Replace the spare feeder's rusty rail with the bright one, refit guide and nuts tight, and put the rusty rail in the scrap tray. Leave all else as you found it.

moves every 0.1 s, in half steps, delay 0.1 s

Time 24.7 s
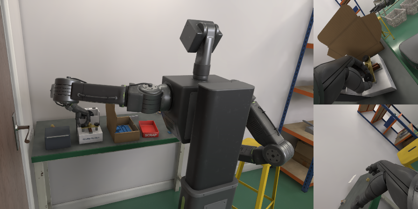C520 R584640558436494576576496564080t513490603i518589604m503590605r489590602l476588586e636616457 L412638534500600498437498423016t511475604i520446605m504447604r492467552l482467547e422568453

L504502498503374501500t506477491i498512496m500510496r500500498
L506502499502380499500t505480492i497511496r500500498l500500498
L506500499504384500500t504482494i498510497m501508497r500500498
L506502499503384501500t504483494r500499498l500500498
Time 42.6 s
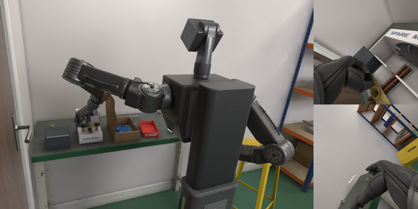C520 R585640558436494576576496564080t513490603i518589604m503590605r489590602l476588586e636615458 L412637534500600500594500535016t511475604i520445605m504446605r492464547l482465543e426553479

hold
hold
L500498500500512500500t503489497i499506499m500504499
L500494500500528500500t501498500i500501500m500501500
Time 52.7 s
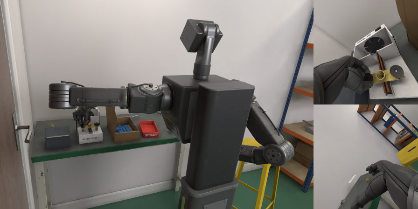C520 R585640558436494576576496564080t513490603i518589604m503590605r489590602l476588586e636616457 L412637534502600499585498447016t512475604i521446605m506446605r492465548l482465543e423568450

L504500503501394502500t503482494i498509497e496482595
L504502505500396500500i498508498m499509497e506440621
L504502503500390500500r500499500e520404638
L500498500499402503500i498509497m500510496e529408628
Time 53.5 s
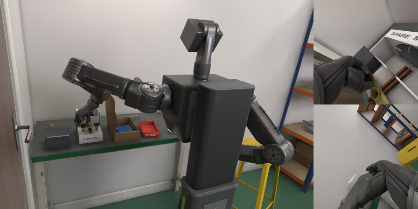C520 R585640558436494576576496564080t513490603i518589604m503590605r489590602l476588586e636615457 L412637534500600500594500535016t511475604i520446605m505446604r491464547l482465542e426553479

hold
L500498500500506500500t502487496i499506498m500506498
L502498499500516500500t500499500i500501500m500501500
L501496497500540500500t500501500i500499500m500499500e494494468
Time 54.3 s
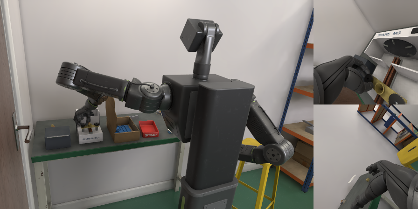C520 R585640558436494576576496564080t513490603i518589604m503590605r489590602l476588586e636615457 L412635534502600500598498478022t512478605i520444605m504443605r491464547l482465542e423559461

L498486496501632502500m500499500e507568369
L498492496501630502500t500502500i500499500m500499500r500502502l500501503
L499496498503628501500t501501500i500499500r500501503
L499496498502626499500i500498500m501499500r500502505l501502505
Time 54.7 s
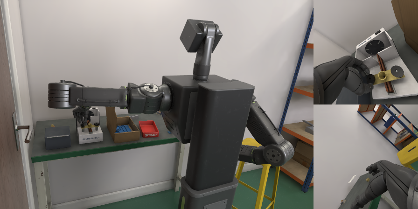C520 R584640558436494576576496564080t513490603i518589604m503590605r489590602l476588586e636616457 L412634533501600498547497412027t512481604i520442605m505441605r491465549l481466545e424568442

L497496499504624498500t501500500r500501503l500501502
L498496501504622498500r500500502
L499498503504624498500r500500502l500500501
L500496504504626500500
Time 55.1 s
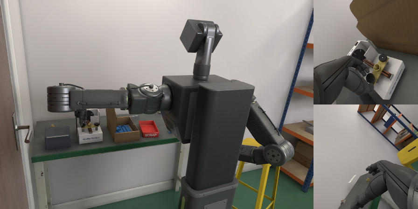C520 R584640558436494576576496564080t513490603i518589604m503590605r489590602l476588586e636616457 L412634533500600497476497403028t512481604i520441605m505441605r491466553l481467547e424568443

L502496504504630498500
L504496503504632498500r500500502l501500501
L504502503502634499500l501500501
L505508502502626499500l500500501e501504621
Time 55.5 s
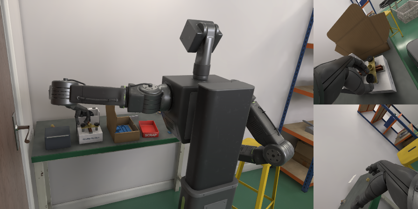C520 R584640558436495576576496564080t513490603i518589604m503590605r489590602l476588586e636616457 L411634533499600499420499440028t512481604i520441605m505441605r491466554l482467548e422568459

L505518502499600498500l500500501e506496608
Re500496504 L504522500499568498500l500500501e510482588
L502518499498536501500e511482552
Lr500501501
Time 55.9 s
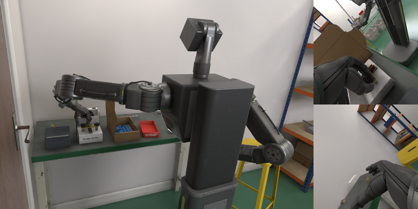C520 R584640558436495576576496564080t513490603i518589604m503590605r489590602l476588586e636615458 L412637534501600500401501484026t512481604i520441605m505443604r491466555l482467549e423567475

Lm500497501
Lm500496502
hold
Lt500498501i500502501m500500502
L504502498499498503500t500496500i500503500m500502501
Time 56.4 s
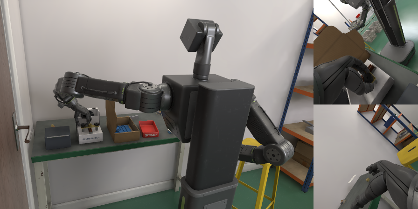C520 R585640558436494576576496564080t513490603i518589604m503590605r489590602l476588586e636615457 L412637534500600500401500486025t512480604i520441605m505444605r491467556l482467550e424566476

Lt500496500i500504500m500498501
L504504498499494503500m500499501
L502502499498490501500t501491498i500504499m500503499r500500499
L504500498498480501500t502481494i499508498m500508497r500500497l501500498e495506476
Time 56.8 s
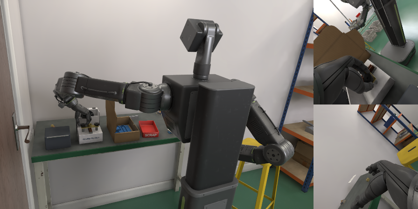C520 R584640558436494576576496564080t513490603i518589604m503590605r489590602l476588586e636615457 L412637534500600500402500482019t512477604i520445605m505445604r491467555l482467550e423566475

L502496499498466501500t504472489i498513496m500512495
L503494496501432502500i498511496m500512495
Re499500498 L503492496501400502500t503473489i498512496m499514495r500500498l500500498e492510393
L504492498501378502500t501482494i499508498m499510497r500500498e497512376
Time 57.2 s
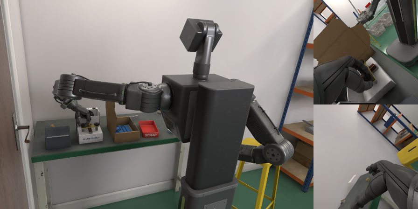C520 R584640558436495576576496564080t513490603i518589604m503590605r489590602l476588586e636615457 L412637533499600499417499444016t513475604i519447605m505446605r492467552l482467547e422567464

L502492499500372500500t502479492i499509497m499511496r500500498l500500498e505510383
L502492499501372502500t503478492i499510497m500513495r500500498l501499498
L501494497503374501500m500513495r500500498
L504494498503378501500t502481493i498509497m500512495r500500498l500499498
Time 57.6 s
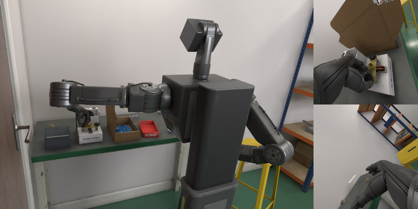C520 R584640558436495576576496564080t513490603i518589604m503590605r489590602l476588586e636615457 L412637533499600497469497405016t513474604i520446605m505445605r492467550l482466545e423568446

L504494498504382500500t501483494i498508497m500510496r500499498
L504494498503382501500t501485495m500509496
L502492499503378501500t501486496i499508498m499511496l500499499
L502492499504374503500t501486495r500499499
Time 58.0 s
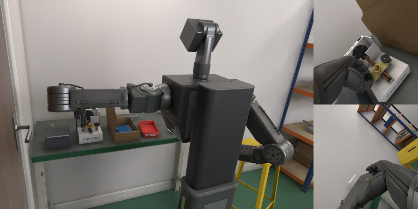C520 R584640558436495576576496564080t513490603i518589604m503590605r489590602l476588586e636615457 L412637533502600498547497412017t513474604i520445605m505444605r492466548l482465543e424569441

L501492502504370503500t502483494i498510497m499513495
L500492500502368504500
L501492502502368504500t501484495m500511496r500499499e490484602
L504494500499374503500t500484495i499509497m500510496e496458619
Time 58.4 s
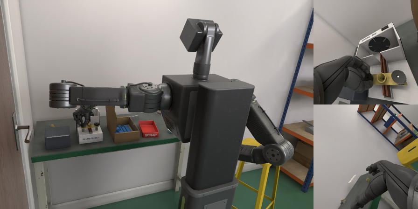C520 R584640558436495576576496564080t513490603i518589604m503590605r489590602l476588586e636615457 L412637534502600500592498461017t514475604i520446605m504446605r492465548l482465543e422568453

L504494500498382501500i499508497m500509496e508418635
L502492499499398503500t500485495i499507498m501508496r499499499e520402628
L499490498499432503500t501487496e521428592
Le513462542
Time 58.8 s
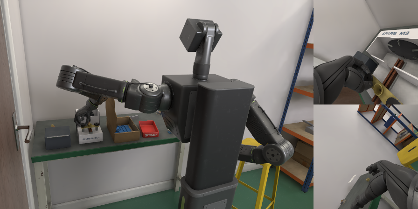C520 R584640558436495576576496564080t513490603i518589604m503590605r489590602l476588586e636615457 L412637534501600501598499521017t512475604i521446605m505445605r491464547l482465543e424555473

Lt502485495m500509496
hold
hold
L503498496498512501500t502490497i499504499m500506498
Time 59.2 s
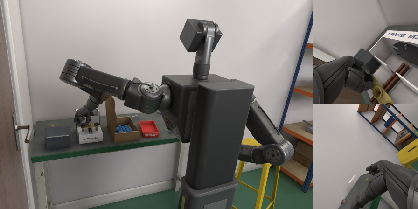C520 R584640558436495576576496564080t513490603i518589604m503590605r489590602l476588586e636615457 L412637534501600501597499525017t512476604i520447605m506446605r491464547l482465543e425554475

L503500496498528501500t500498500i500501500m500501500
L503496496500568500500t500501500i500499500m500499500e487524433
L504488498502604499500t499501500i500498500m500498500e483552382
L501482497502630499500t499502500i500498500m500498500e487574345
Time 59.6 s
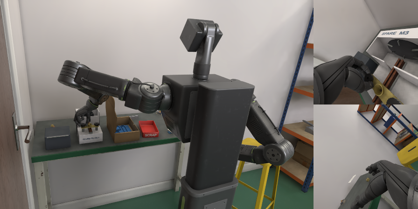C520 R585640558435495576576496564080t513490603i518589604m503590605r489590602l476588586e636615457 L412636534501600499600499493021t513478605i521445605m506444605r491464547l482465543e423557466

L500480496502638499500t499502500i500498500m500497500e499578346
L498484496503642501500t500503500i500497500m500497500e511560371
L498490496503640501500t500503500i500498500m500498500r500500501
L499498498503634501500l500500502
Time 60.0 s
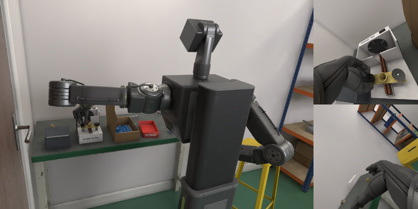C520 R584640558436494576576496564080t513490603i518589604m503590605r489590602l476588586e636615457 L412634533502600498562497422027t512480605i521442605m506441605r491464547l482465543e424568444

L500504500504626500500r500502505l500502504
L499510503504604500500t501500500i499499500r500501503l501502505
L497518504507578501500r500502506l500501503
L499516503504546500500
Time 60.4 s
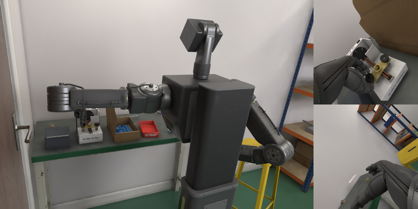C520 R584640558436494576576496564080t513490603i518589604m503590605r489590602l476588586e636615457 L412636533500600499502499400028t512481605i520441605m506441605r491466551l482466547e424569442

L501512502503522501500r500501504l500500501
Ll500500501
L502500499500502500500
Ll501500501
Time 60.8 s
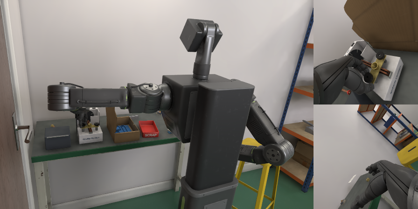C520 R584640558436494576576496564080t513490603i518589604m503590605r489590602l476588586e636615457 L412638533500600500492500400028t513481605i520440605m506441605r491467555l481466549e424569443

hold
Lt500498500m500501500l501501501
L504498500t500494500i500505500m500505500
L507498501
L508498503500496500500t500495500i500505500m500505500
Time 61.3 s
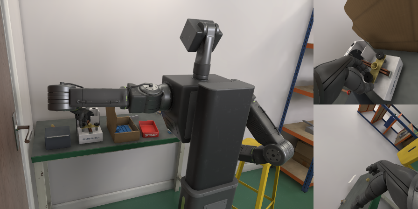C520 R584640558436494576576496564080t513490603i518589604m503590605r489590602l476588586e636615457 L412638533500600500492500400021t513477605i520443605m506444606r491467555l482467550e424569443

L505498502500494500500t501494498i500502499m500503499
L504496500500486500500t502483494i499506498m499507497r500499498l500500499
L503494501500478500500t504473489i499511496m499511495r500500497l501500498
L504492500500454500500t503475490
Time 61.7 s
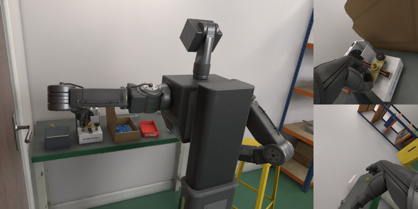C520 R584640558436494576576496564080t513490603i518589604m503590605r489590602l476588586e636615457 L412638533500600499499499400017t512475604i520446605m505445605r491466554l482467549e424569442

L503490501498426501500t503474489i498511496m500512494r500500498l501500498
L503488501500400500500i498511496m500513494r500500498l500500498
L503488501501388502500i498512496m500515494r500500498
L503488501504382503500t504476490m499514494r500500498l500500498
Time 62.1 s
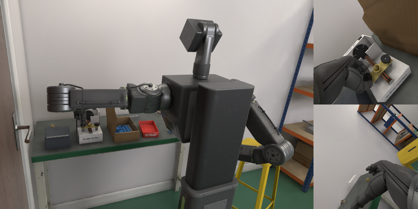C520 R584640558436495576576496564080t513490603i518589604m503590605r489590602l476588586e636615457 L413637533501600498548498412016t512474604i520446605m506445605r491467552l482467546e424569442

L501488502502380504500t504478491i498511496m499513494r500500498
L502492499501380502500t503480492i498509497m499512495r500500498l501499498
L501498502500380500500t502481494i498508498r500499498
Re501500502 L504500503498386501500t501482494i499508498m499511496r500499498l500499499e497460612
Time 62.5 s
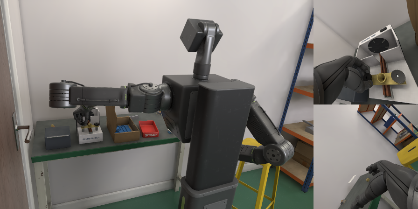C520 R585640558436494576576496564080t513490603i518589604m503590605r489590602l476588586e636615457 L412636534501600501593499464016t513474604i520446605m506445605r492467549l482466544e422568453

L504502500497396499500m499510496l500499499e507424625
L502496499496406502500t501483495i499507498r500499499e519406626
L500492496497432504500t501485495m500510496r500499499l500499499e522426594
Le515458551
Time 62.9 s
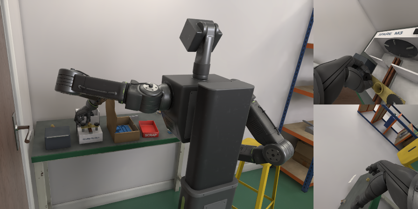C520 R584640558436495576576496564080t513490603i518589604m503590605r489590602l476588586e636615457 L413636534501600501598499519017t513474604i520446605m505445605r492465548l482465543e424556473

L500494496498486501500t501486495i499507498m500509496r500499499
L501498497t501490497i499505498m500507497
hold
Lt501488497
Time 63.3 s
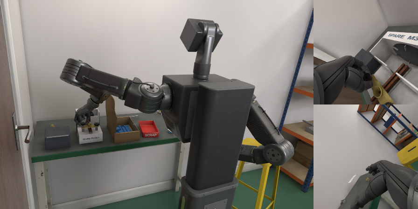C520 R584640558436494576576496564080t513490603i518589604m503590605r489590602l476588586e636615457 L412636534500600500597500525017t513475604i519446605m506445605r492464547l482465543e425553475

L502488499500512500500
L502474499500526500500i500504499
L495466494500538500500
L485466487500544500500
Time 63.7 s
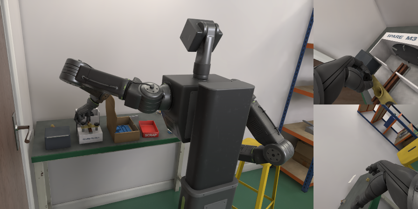C520 R584640558436495576576496564080t513490603i518589604m503590605r489590602l476588586e636615457 L412633534500600500599499517017t513475604i520447604m506445605r492464547l482465543e424553471

L461478469500550500500e489526401
L435488455500558500500t500486495i499505499m499508497e491560367
L413498441500566500500t500484495m499509497e500588348
L400500432501570502500t500483494i499506498m499510496e516588349
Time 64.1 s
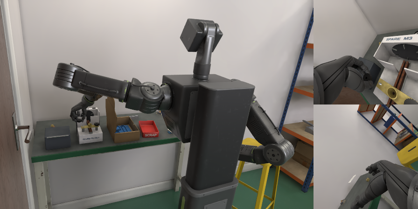C520 R585640558435494576576496564080t513490603i518589604m503590605r489590602l476588586e636615457 L405630529501600500599499485017t513475604i520447605m505445605r492464547l482465543e423561451

L396502427501570502500
L399502430501568502500
L420516442501556502500
L444534460501538502500
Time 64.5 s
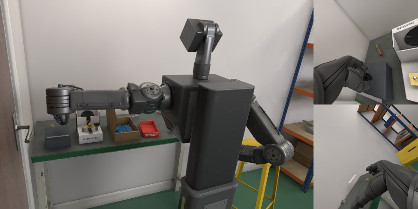C520 R584640558435494576576496564080t513490603i518589604m503590605r489590602l476588586e636615457 L387631517501600499585498447016t513474604i520447604m505445605r492464547l482465543e427571433

L471546480501522502500
L488546493
L499536498t500485495i499505499
L502526499t500489497i499503500m500508498
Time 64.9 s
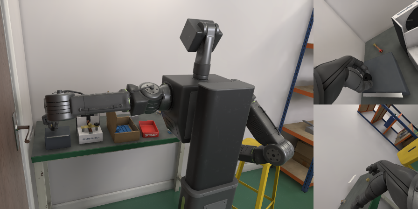C520 R584640558436494576576496564080t513490603i518589604m503590605r489590602l476588586e636615457 L382638514501600500577499436016t513474604i520447604m505445605r492464547l482465543e427572432

L503514501
Lm500508497
Lt500488496i500505498
Lt500486495m500509496
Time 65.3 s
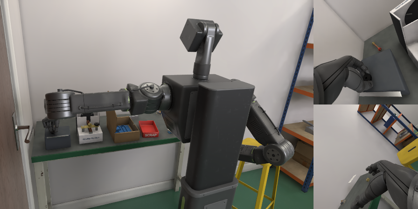C520 R584640558436494576576496564080t513490603i518589604m503590605r489590602l476588586e636615457 L382641514500600500577500436017t513475604i519447605m505445605r492464547l482465543e427572433

Lt500484494i499506498m500510496
Lt500485496i499505499m500509497
Lt500494499i500502500m500504499
Lt500501500i500499500m500499500
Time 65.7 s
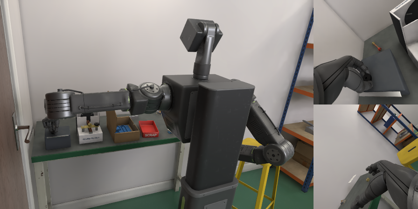C520 R584640558436494576576496564080t513490603i518589604m503590605r489590602l476588586e636615457 L382641514500600500577499436017t513475604i520447605m506445605r492464547l482465543e427572433

Li500499500
Lt500502500i500498500m500498500
Lt500502500i500497500m500497500
Lt500505500i500496500m500495500
